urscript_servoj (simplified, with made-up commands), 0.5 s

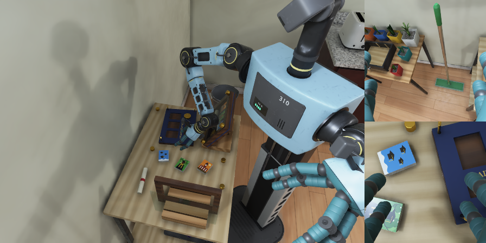R joints 29 69 -103 123 -10 -79 -126, 261 -352 107, 44 -42 -80, -74 -66 -6, 84, tips 19 -50 131, 19 50 131, -19 50 131, -19 -50 131. L joints 17 93 36 126 -76 80 -82, 414 289 707, 77 -26 -58, -47 -85 -24, 112, tips 19 66 131, 19 -66 131, -19 -66 131, -19 66 131. Torso joints 889. Base. Camera 635 346 1089, -33 -60 -73, -87 49 -2
right: servoj([0.5007, 1.2128, -1.8021, 2.1382, -0.1661, -1.3714, -2.1919])
right: rq_move(64)
right: set_thumb([0.019, -0.050, 0.131])
right: set_index([0.019, 0.050, 0.131])
right: set_middle([-0.019, 0.050, 0.131])
right: set_ring([-0.019, -0.050, 0.131])
left: servoj([0.3051, 1.6201, 0.6214, 2.1990, -1.3268, 1.3916, -1.4253])
left: rq_move(0)
left: set_thumb([0.019, 0.066, 0.131])
left: set_index([0.019, -0.066, 0.131])
left: set_middle([-0.019, -0.066, 0.131])
left: set_ring([-0.019, 0.066, 0.131])
set_torso([0.889])
set_base([0.000, 0.000, 0.0000])

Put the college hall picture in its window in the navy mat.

right: servoj([0.3722, 0.4728, -1.7272, 1.6648, 0.0297, -1.9527, -1.9437])
right: rq_move(63)
right: set_middle([-0.019, 0.051, 0.132])
left: servoj([0.3077, 1.6181, 0.6232, 2.2007, -1.3255, 1.3942, -1.4242])
set_base([0.000, 0.000, 0.0002])
